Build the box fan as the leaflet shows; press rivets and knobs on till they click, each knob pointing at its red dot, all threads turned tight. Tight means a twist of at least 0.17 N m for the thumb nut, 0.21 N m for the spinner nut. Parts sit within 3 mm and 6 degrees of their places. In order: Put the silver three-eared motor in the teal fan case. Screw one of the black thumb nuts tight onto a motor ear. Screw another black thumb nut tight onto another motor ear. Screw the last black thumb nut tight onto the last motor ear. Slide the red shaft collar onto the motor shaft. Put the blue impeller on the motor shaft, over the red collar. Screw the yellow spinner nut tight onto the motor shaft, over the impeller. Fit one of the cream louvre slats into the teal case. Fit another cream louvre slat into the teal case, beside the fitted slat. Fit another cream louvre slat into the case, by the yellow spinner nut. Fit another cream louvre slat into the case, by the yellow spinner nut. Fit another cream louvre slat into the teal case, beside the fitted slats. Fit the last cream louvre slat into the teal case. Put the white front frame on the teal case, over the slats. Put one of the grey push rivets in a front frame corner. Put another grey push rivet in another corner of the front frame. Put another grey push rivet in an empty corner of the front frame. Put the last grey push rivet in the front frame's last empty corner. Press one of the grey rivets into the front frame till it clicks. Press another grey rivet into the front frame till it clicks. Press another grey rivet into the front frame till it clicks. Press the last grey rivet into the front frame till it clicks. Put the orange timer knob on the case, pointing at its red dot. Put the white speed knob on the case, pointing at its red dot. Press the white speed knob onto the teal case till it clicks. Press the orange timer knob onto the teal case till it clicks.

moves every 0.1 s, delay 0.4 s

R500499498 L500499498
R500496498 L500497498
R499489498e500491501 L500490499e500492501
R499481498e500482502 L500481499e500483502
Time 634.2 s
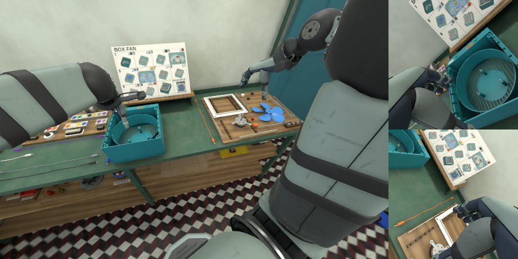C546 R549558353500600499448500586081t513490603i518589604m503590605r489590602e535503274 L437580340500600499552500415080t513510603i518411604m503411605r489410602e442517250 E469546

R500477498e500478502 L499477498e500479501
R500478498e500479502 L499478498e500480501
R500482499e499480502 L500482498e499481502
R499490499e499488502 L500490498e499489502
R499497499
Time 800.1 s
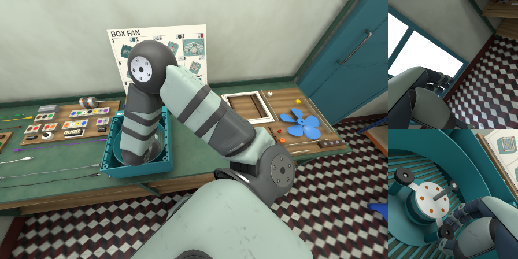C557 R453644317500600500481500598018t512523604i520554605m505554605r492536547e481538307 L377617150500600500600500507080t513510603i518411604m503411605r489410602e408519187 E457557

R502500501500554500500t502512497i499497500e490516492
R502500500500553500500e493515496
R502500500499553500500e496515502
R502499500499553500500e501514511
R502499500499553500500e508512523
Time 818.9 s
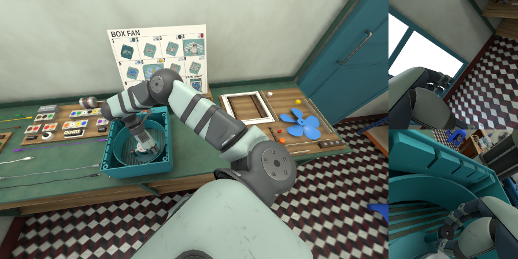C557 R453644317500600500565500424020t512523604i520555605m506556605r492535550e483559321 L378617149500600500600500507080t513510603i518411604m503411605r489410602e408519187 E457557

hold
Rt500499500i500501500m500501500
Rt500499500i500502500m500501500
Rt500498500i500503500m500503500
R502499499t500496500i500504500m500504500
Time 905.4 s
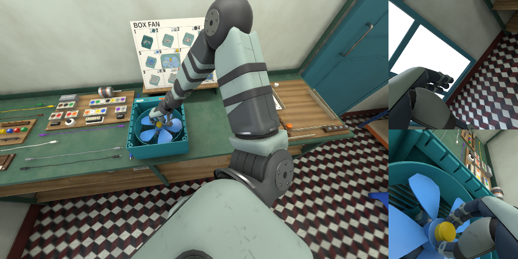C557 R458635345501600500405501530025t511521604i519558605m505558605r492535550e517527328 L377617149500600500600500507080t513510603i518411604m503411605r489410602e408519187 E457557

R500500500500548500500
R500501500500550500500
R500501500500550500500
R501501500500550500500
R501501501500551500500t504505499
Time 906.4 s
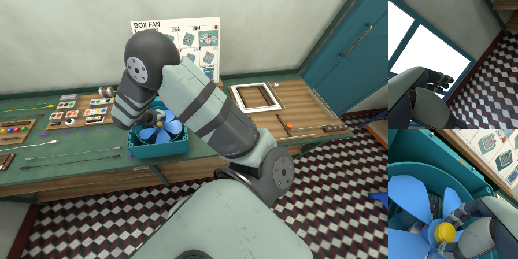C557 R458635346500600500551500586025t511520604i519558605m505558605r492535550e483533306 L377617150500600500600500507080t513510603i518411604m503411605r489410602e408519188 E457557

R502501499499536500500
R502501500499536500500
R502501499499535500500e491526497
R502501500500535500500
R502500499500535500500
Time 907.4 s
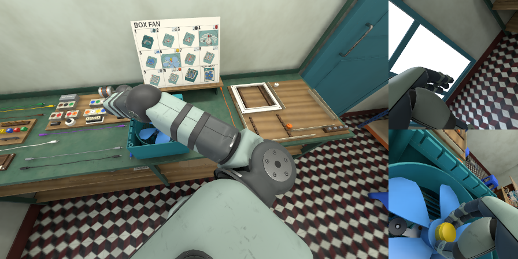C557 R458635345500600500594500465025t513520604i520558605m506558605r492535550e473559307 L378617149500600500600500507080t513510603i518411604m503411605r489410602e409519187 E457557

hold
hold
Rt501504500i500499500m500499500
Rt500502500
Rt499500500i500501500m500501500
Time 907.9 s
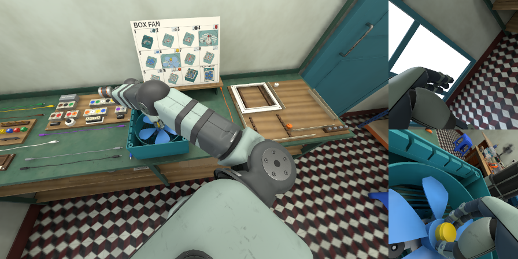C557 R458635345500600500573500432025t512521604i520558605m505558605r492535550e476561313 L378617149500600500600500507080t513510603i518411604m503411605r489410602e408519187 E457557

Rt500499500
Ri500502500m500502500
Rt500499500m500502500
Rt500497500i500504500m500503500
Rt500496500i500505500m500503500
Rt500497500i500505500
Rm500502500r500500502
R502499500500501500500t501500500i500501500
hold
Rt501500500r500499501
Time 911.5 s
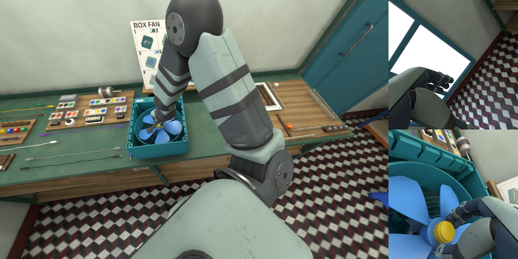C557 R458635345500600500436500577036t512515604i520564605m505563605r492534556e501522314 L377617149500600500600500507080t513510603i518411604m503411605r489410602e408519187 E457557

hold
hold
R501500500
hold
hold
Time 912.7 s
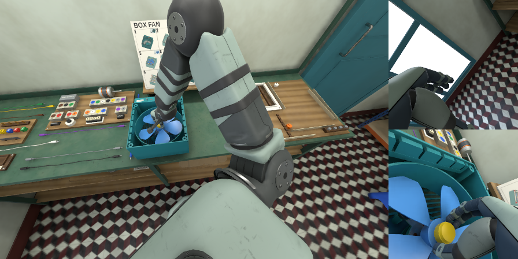C557 R458635345500600500436500577032t513517604i520562605m505561605r492534556e501523315 L377617149500600500600500507080t513510603i518411604m503411605r489410602e408519187 E457557

R502500500500504500500t503526491i498489496m500490496
R501500500500512500500t503528490i498487496m499488495r500500497
R501500500500520500500t504528490i498485496m499487495
R501500500500524500500r500500498
R502500501500525500500r500500498
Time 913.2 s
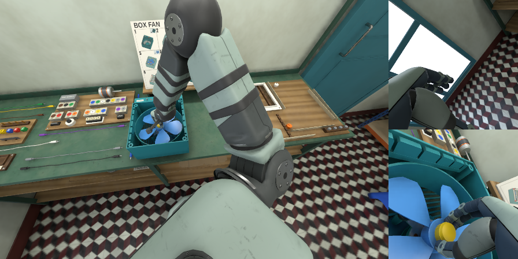C557 R458635345500600500438500579023t512521604i520557605m505557605r492534555e500523314 L377617149500600500600500507080t513510603i518411604m503411605r489410602e408519187 E457557

R502500501500525500500r500500498
R502501501500525500500
R503501501500526500500t509528489r500500498
R503501501500526500500
R502501500500525500500
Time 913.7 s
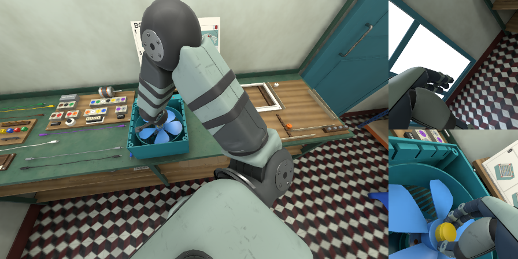C557 R458635345500600500472500596022t509522604i520556605m505557605r492534551e492524308 L377617150500600500600500507080t513510603i518411604m503411605r489410602e408519187 E457557

R502501500499523500500t511528489i497487495r500501498
R502501501499515500500
hold
Rt513528489r500501499
hold
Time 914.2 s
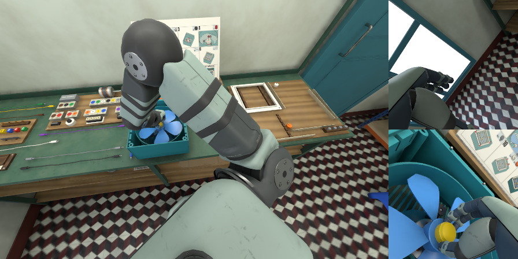C557 R458635346500600501519499598020t507523604i521555605m505556605r492534549e485528303 L378617150500600500600500507080t513510603i518411604m503411605r489410602e408519187 E457557

Rt510522493i497490497m500490496
Rt503508498i499497499m500497499
Rt499500500i500501500m500501500r500499501
Rt499500500
Rt500499500i500501500m500501500
R502499500i500501500m500501500
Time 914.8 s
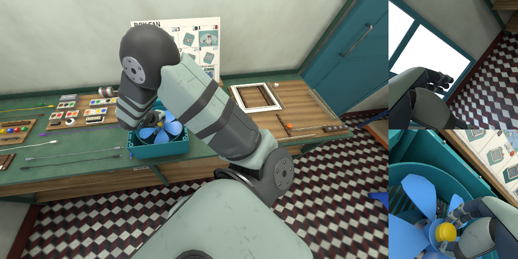C557 R458635346500600500527500596021t509522604i521555605m505556605r492536547e484530303 L378617150500600500600500507080t513510603i518411604m503411605r489410602e408519187 E457557

R502497500t501498499i500503500m500503500e503499504
R502492500t502494500i499507500m500507500r500500502e507497507
R501488500t504491500i499510500m500508500r500499504e508494504
R501490500t504494500i499507500r500499505
Rt503498500i499503500m500502500r500499505
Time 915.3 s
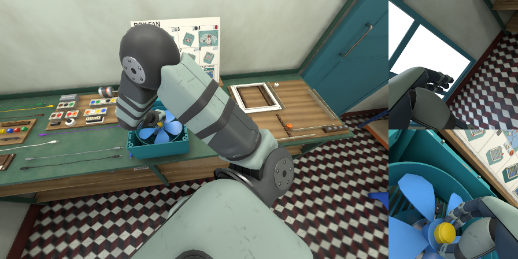C557 R459635345500600500528500596026t507519604i522557605m505558605r492535548e484530303 L378617150500600500600500507080t513510603i518411604m503411605r489410602e408519187 E457557

hold
Rr500500502
R501500500
hold
hold
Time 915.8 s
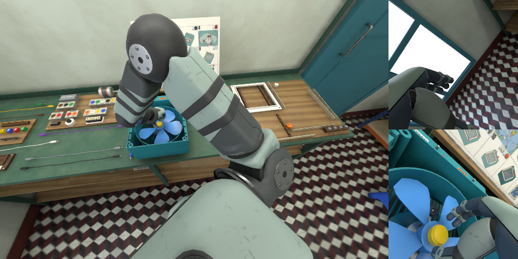C557 R459631346500600500527500596041t512512604i520566605m505566605r492534554e487527304 L377617149500600500600500507080t513510603i518411604m503411605r489410602e408519187 E457557

R500499499
hold
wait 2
R502484500t501504500i500497500m500497500
R505469501500501500500t501507500i500493500m500494500
R519469503500505500500t500510500i500490500m500491500
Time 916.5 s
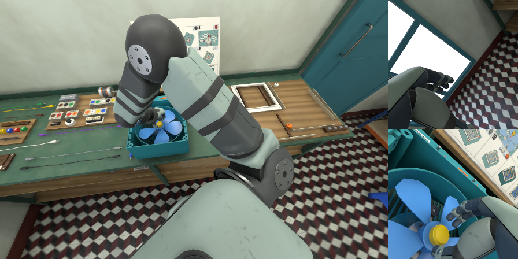C557 R458631345500600500527500596041t512512604i520566605m505565605r492534555e487528304 L377617149500600500600500507080t513510603i518411604m503411605r489410602e408519187 E457557

R535478507500510500500t500503500i500497500m500498500
R546489511500513500500t501514497i499494499m500494498r500500499
R552497512500515500500t500499500i500499500m500499500r500500501
R554500512500516500500t500501501i500496501m500496501
R554500512500516500500t499499501r500500501
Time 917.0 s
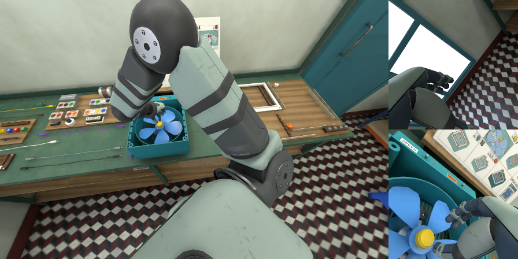C557 R461621346500600500530500595029t513518604i520560605m505560605r492534555e492521302 L378617149500600500600500507080t513510603i518411604m503411605r489410602e408519187 E457557

R554501511500516500500t501513497i499494498m500494498r500500499
R555503511500516500500t504534484i498482493m500484492r500500498
R554506512500516500500t500500501i501500500m500499500r499500500
R554509512500515500500t500504499i500497500m500497500r500500499
R553511512500515500500t499484506i500506502m500508504r500500501
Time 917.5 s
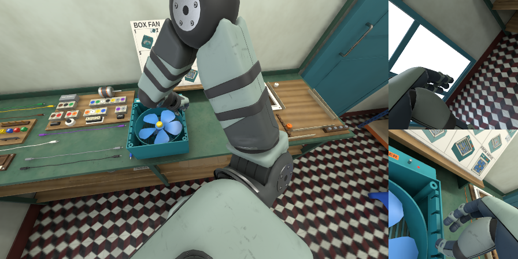C557 R488619352500600500555500583020t513522604i520555606m505556605r492534556e505515309 L377617149500600500600500507080t513510603i518411604m503411605r489410602e408519187 E457557

R552514511500515500500i500504501
R552516511500515499500
R552516511500515499500
R551517511501515500500
R551517512501515500500
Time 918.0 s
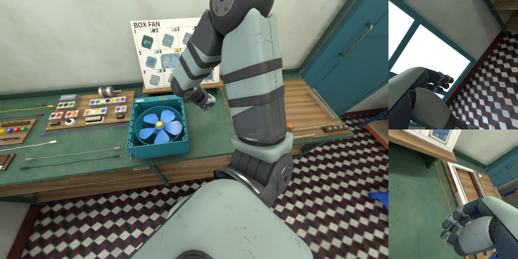C557 R517623358499600499577501563001t513535602i519549604m505549604r492534554e519516318 L377617149500600500600500507080t513510603i518411604m503411605r489410602e408519187 E457557

R551517511500515500500
R551517511500515500500e528518515
R549516510500514500500
R544516509500513500500
R529519506501509500500
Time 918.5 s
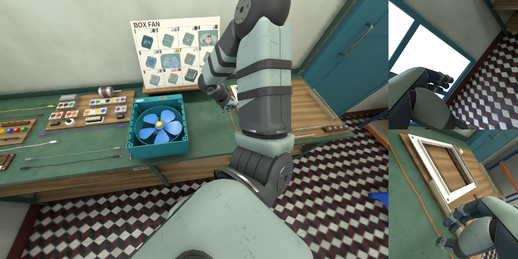C557 R545632364500600500592500539016t513525605i520553605m505554605r492534555e532523328 L377617149500600500600500507080t513510603i518411604m503411605r489410602e408519187 E457557

R514520502
R504513500500501500500
hold
hold
hold
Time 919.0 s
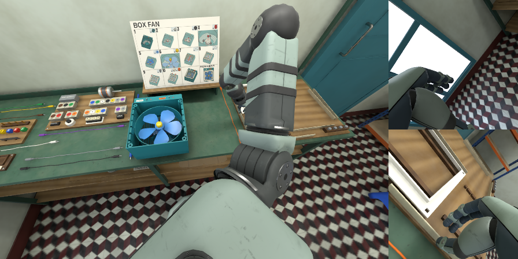C557 R567642369500600500599501515016t513525605i520553605m505554605r492534555e544534335 L377617149500600500600500507080t513510603i518411604m503411605r489410602e407519187 E457557

hold
hold
hold
R499500499
hold
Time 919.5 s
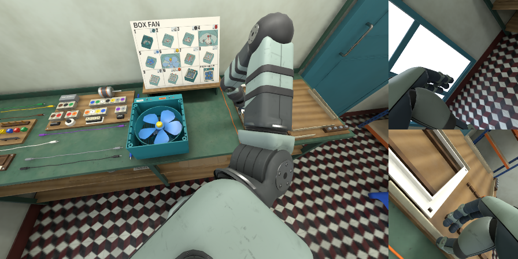C557 R569645369500600500599500514016t513525605i520553605m505554605r492534555e544536337 L377617149500600500600500507080t513510603i518411604m503411605r489410602e408519187 E457557

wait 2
R505506499
R508513498501500499500
R506516498
R502516500500500500500
R500510500
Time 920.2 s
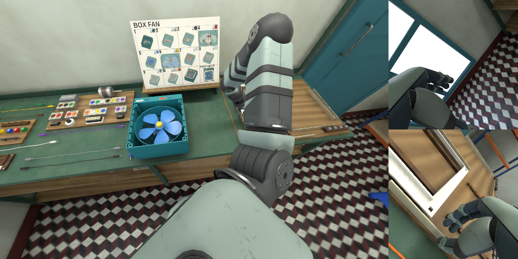C557 R568645369500600500599500514016t513525605i520553605m505554605r492534555e544536337 L377617149500600500600500507080t513510603i518411604m503411605r489410602e408519187 E457557

R500503499
hold
hold
hold
Rt500503500i500499500m500498500
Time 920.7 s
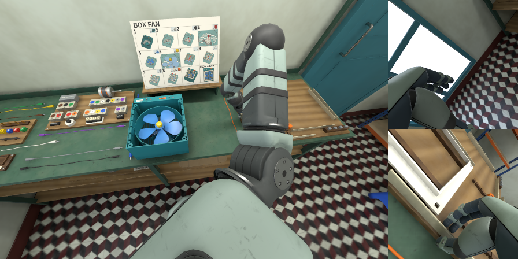C557 R570652369500600500599500514016t513525605i520553605m505554605r492534555e544542340 L377617149500600500600500507080t513510603i518411604m503411605r489410602e408519187 E457557

R500499500500499500500t500506500i500495500m500495500
Rt500506500
Rt500506500i500495500m500495500
R501500499t500506500i500495500m500495500
Rt500505500i500495500m500495500
Rt500505500i500494500m500495500
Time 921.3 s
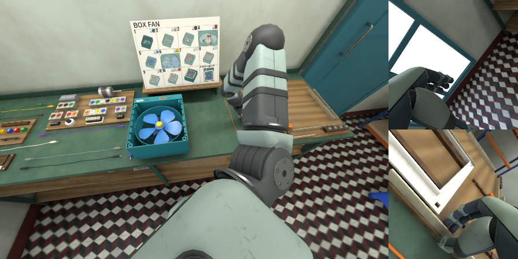C557 R570652369500600500599500515013t513527605i520552605m505552605r492534555e544542340 L377617149500600500600500507080t513510603i518411604m503411605r489410602e408519187 E457557

Rt500504498i499498499m500498499
Rt501511495i499496497m500496497r500500499
Rt502517492i498493496m499494496r500500497
Rt502519492i498492496m499493496
Rt502517493i498492496m499492496
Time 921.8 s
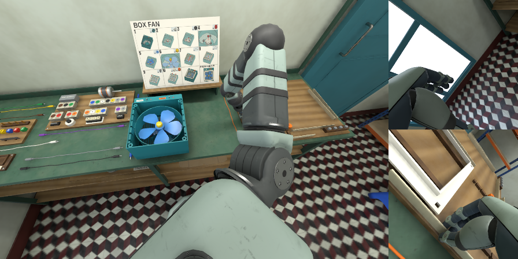C557 R570652369500600500599500515000t513533606i520546606m505546606r492534555e544542340 L377617149500600500600500507080t513510603i518411604m503411605r489410602e408519187 E457557

R501498499t503521490i497489495m499490494r500500498
R501489499t506535478i495481490m499482489r500500498
R500480499t509545462i494474484m498476483r500500498
R497472498500499500500t509545461i494474483r500500498
R491468497500496500500m498476482r500500498
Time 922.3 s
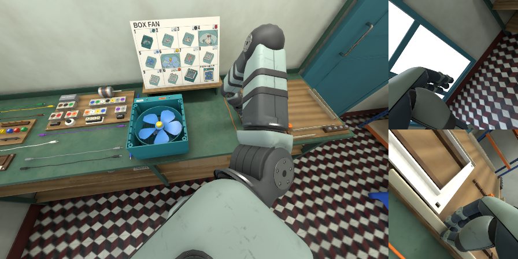C557 R570652369500600500599500515000t513535604i520546606m505546605r492534552e544542340 L377617149500600500600500507080t513510603i518411604m503411605r489410602e408519187 E457557

R475471494500490499500i493473483r500501498
R460477491501485498500r500501498
R453479490501483498500
R451479490500482499500
R451479489500482499500t509543462r500501499e477482483
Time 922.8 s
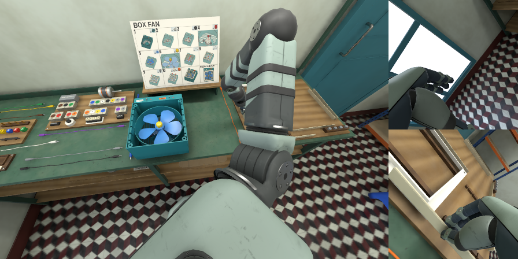C557 R568641368500600500598500518000t513537603i520545605m505545605r492534550e544533335 L377617149500600500600500507080t513510603i518411604m503411605r489410602e407519187 E457557

R452479489500482499500
R453479489501482499500
R452480489501481499500
R452480489500481499500
R452480489500482499500
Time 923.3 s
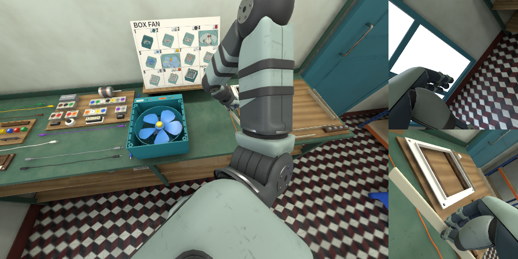C557 R544629364503600502588497548000t513537603i520545605m505545605r492535548e531521326 L377617149500600500600500507080t513510603i518411604m503411605r489410602e408519187 E457557

R452484487501482500500
R452489484501482500500
R452494480501482500500t508543463i493473482
R453497477501482500500
R456499473501482500500e480499482
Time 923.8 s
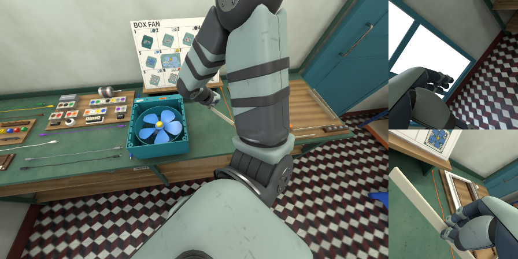C557 R517618358504600504566494575000t514537603i520546605m505545605r492536547e519513314 L377617149500600500600500507080t513510603i518411604m503411605r489410602e408519187 E457557

R459499470501482500500
R462498469501482500500
R462498469501482500500
R462499468501481500500
R462499469501481500500e489503487
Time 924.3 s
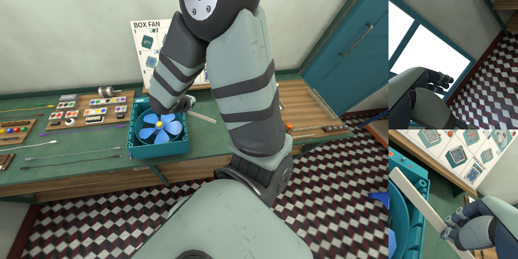C557 R490615347503600508536491593000t514537603i520546605m505545605r492536547e507511302 L377617149500600500600500507080t513510603i518411604m503411605r489410602e408519187 E457557

R464498471501483500500e491504496
R469500474501485501500e491506500
R480509482500490501500e487511507
R491516492500495500500e485514508
R498512498e489509504
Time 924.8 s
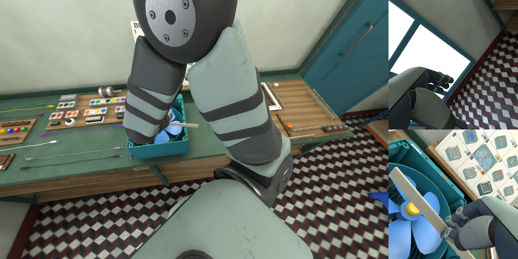C557 R468614330501599511502489599000t514537603i520546605m505545605r492536547e499511291 L377617150500600500600500507080t513510603i518411604m503411605r489410602e408519187 E457557

hold
R502500500500500501500
hold
Rt507543464
hold
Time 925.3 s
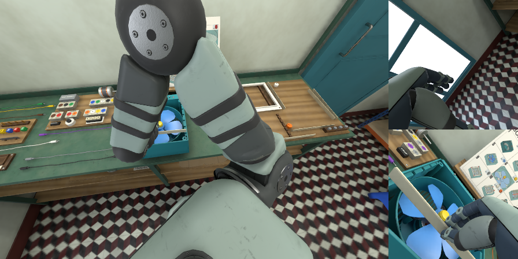C557 R458618322499599512486488598000t514537603i520546605m505545605r492536547e493516292 L378617150500600500600500507080t513510603i518411604m503411605r489410602e408519187 E457557

hold
R502499500
R503499500
hold
hold
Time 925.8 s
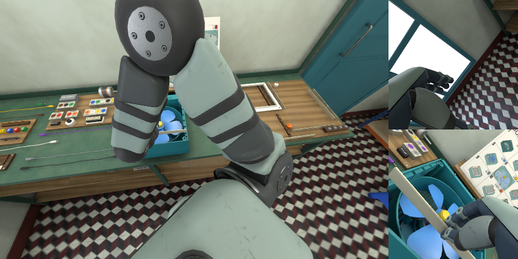C557 R458619322498599512486488598000t513537603i520545605m505545605r492536547e492516293 L377617150500600500600500507080t513510603i518411604m503411605r489410602e408519187 E457557

hold
R499502499503499502500e494506502
R498505499506498505500e488512503
R499507499504498504500e488511502
R501507500e492507501
R504505500e495505501
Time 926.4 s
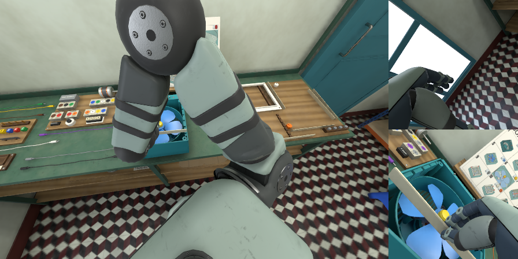C557 R459619322498599512486488598000t513537603i520545605m505545605r492536547e493516293 L377617150500600500600500507080t513510603i518411604m503411605r489410602e408519187 E457557

R506504500501500499500e496504501
R504505500501500498500e495506503
R502508500500500497500e493509505
R501510501500500497500e492512507
R501511501e491513507
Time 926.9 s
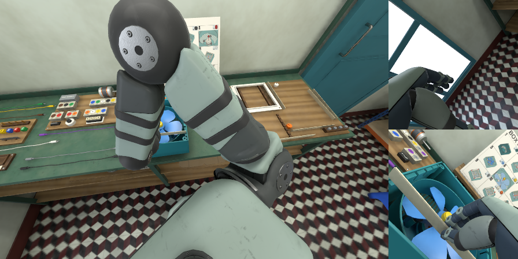C557 R458622322493598517484482597000t513537603i520545605m505545605r492536547e488520294 L377617150500600500600500507080t513510603i518411604m503411605r489410602e408519187 E457557

R502510500e492511504
R502508500e494508502
Rt507542465i493472481
hold
R502500500
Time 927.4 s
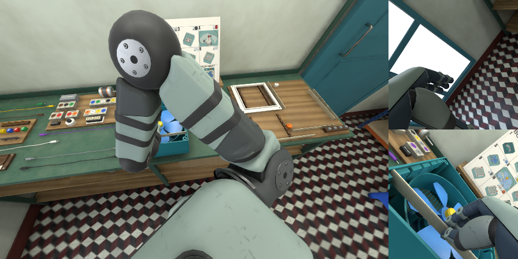C557 R458626322498598518483482597000t513537603i520545605m505545605r492536547e485525297 L378617150500600500600500507080t513510603i518411604m503411605r489410602e408519187 E457557

hold
Rt505535476i495478487m498481487
Rt501513495i498492497m499493497
Rt500499500i500501500m500500501
Rm500501500
Rt500500499
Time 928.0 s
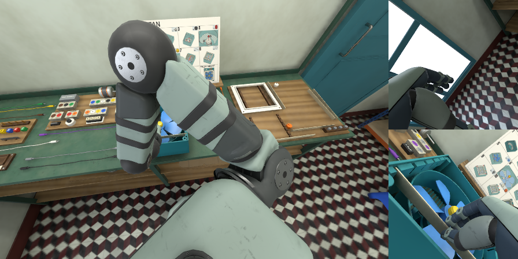C557 R458629322497598518483482597000t513537603i520545605m505545605r492536547e483527297 L378617150500600500600500507080t513510603i518411604m503411605r489410602e408519187 E457557

Rt500500499i500500499m500501499
R501499500t500498499i500502499m500502499
R501491500t500492500i500507499m500507499r500499502
R501483500t499489501i500508500m500507500r500499504
R499478502498500500500t499492501i500505500m500505500r500500505
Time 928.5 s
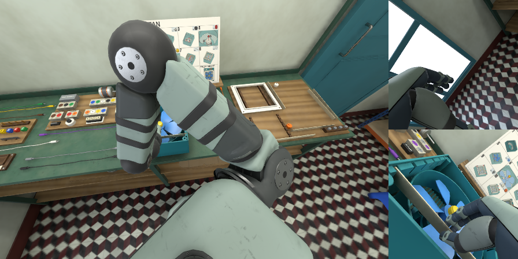C557 R458629322498598518483482597001t513534604i520548606m505547605r492536547e483527297 L378617150500600500600500507080t513510603i518411604m503411605r489410602e408519187 E457557

R496478504495500499500t499497501i500501501m500501501r500499505
R494481505494500499500r500499504
R495485505494500499500r500499503
R497491503
Rr500500501
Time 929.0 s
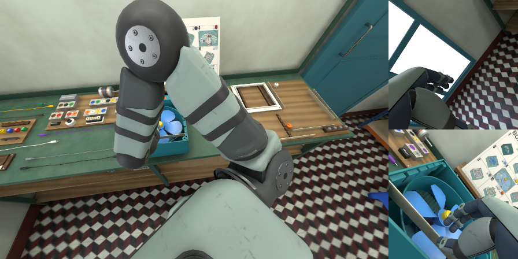C557 R457621323498599516483484597017t513525604i520555605m505554605r492535551e488522298 L378617150500600500600500507080t513510603i518411604m503411605r489410602e408519187 E457557

Rr500500501
hold
R502499500 B500500499
B499499492
B498497480
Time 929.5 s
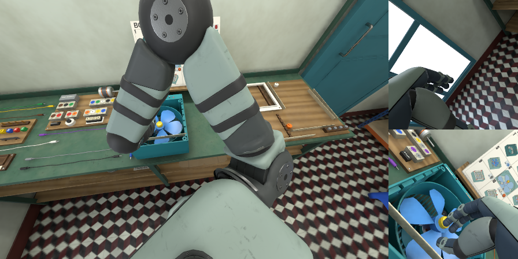C557 R455616324499600509483491598016t512525605i520554606m505554605r492534555e495518301 L377617149500600500600500507080t513510603i518411604m503411605r489410602e408519187 E457557

B497495465
B497493452
B496492441
B495491434
B494490429
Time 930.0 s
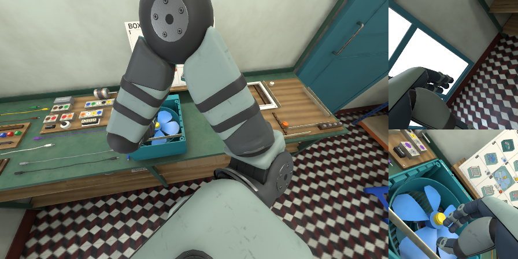C557 R455616324499600509483491598016t512525605i520554606m505554605r492534555e495517302 L378617150500600501600500507080t513510603i518411604m503411605r489410602e409519186 E457557

B494489428
B494490430
B494491434
B495492442
B496493452
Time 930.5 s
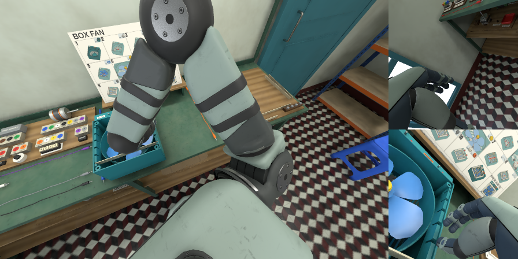C557 R455616324499600509483491598016t512525605i520554606m505554605r492534555e493517301 L378617149500600500600500507080t513510603i518411604m503411605r489410602e409519184 E457557

B497495465
B499497479
hold
hold
hold
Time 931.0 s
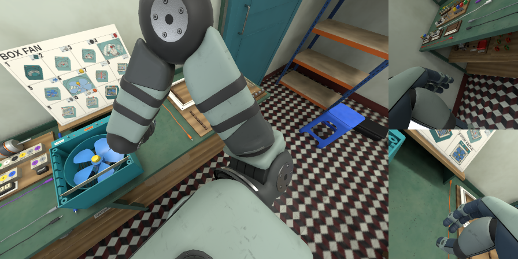C557 R455616324499600509483491598016t512525605i520554606m505554605r492534555e494517301 L377617149500600500600500507080t513510603i518411604m503411605r489410602e408519185 E457557

hold
hold
hold
hold
hold
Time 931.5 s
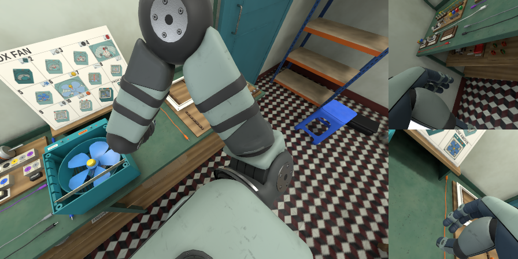C557 R455616324499600509483491598016t512525605i520554606m505554605r492534555e496517301 L377617149500600500600500507080t513510603i518411604m503411605r489410602e408519187 E457557

hold
hold
R512502512500498500500
R524505526499497500500
R532507535499496500500
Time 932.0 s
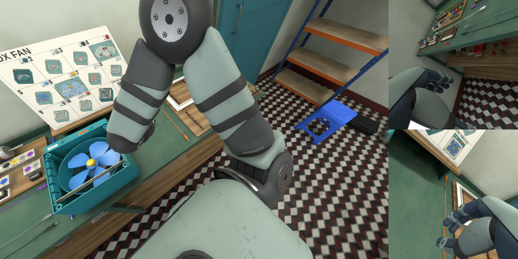C557 R455616324499600509483491598016t512525605i520554606m505554605r492534555e496517301 L377617150500600500600500507080t513510603i518411604m503411605r489410602e408519187 E457557

R536508539499495500500
R538508540499494500500
R539508538500494500500e553510538
R541508536500495500500e560514534
R543508535499495500500e567516527
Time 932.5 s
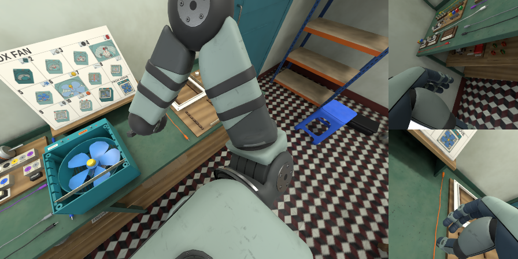C557 R465619335499600508478492597016t512525605i520554606m505554605r492534555e503517310 L378617150500600500600500507080t513510603i518411604m503411605r489410602e408519187 E457557

R545508533499494500500e574520519
R547508530500494500500e578526511
R549508529500495500500e579532502
R548507528500495499500e575536494
R541508523499495499500e558529488
